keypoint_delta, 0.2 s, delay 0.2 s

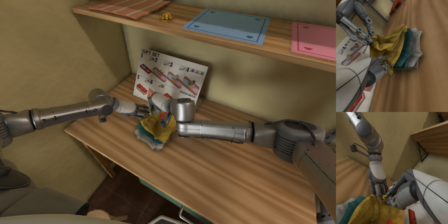R -75 555 498, -28 91 30, -62 -41 67, 0, tips 17 40 135, 27 54 136, 7 57 137, -11 51 132. L -196 661 536, -2 96 28, -99 2 -12, 38, tips 30 -104 101, 29 -155 105, 4 -163 113, -19 -156 105. Base. Head 16 49. Camera 695, 0 75 66, 100 0 0

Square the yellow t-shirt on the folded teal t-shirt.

R500500500t505540480i492478490m499487493r500500500 L512501475490498489475499512t500500499i499500500m500497495r500500501 B500500500 E500500
